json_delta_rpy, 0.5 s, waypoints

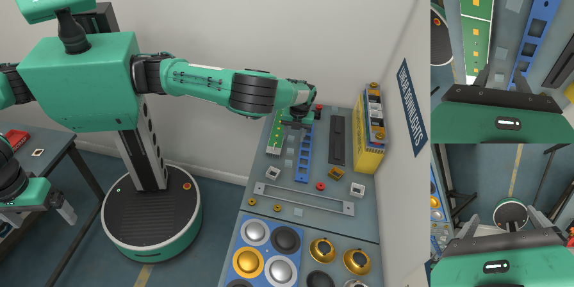R 577 39 1114, 0 0 -100, 0 -100 0, 110. L 119 717 851, 1 -1 -100, 33 94 0, 55. Base. Camera 880 430 1633, -69 -2 -72, 3 100 -6

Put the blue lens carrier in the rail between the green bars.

{"right": {"position": {"x": -0.7, "y": -0.8, "z": 0.4}}, "left": {"position": {"x": 33.8, "y": 44.7, "z": -0.8}, "rotation": {"roll": 0.3, "pitch": -0.2, "yaw": -0.4}}, "base": {"forward": 0.0, "left": -0.1, "turn_left": 0.0}}
